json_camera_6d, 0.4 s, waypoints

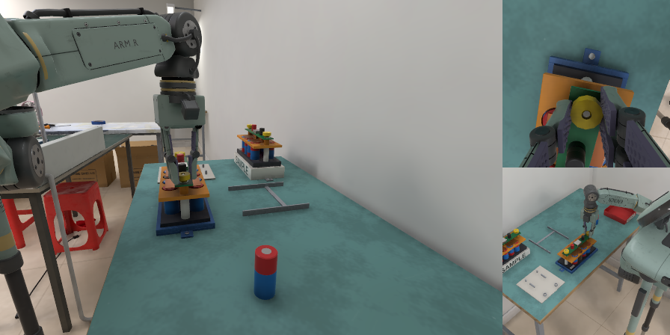R -137 7 509, -2 96 29, -87 12 -47, 25. Camera 284, 2 -96 -29
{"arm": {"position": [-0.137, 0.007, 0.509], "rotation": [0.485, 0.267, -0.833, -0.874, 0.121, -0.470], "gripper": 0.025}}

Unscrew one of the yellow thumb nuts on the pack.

{"arm": {"position": [-0.137, 0.006, 0.508], "rotation": [0.994, 0.054, -0.097, -0.109, 0.288, -0.952], "gripper": 0.010}}
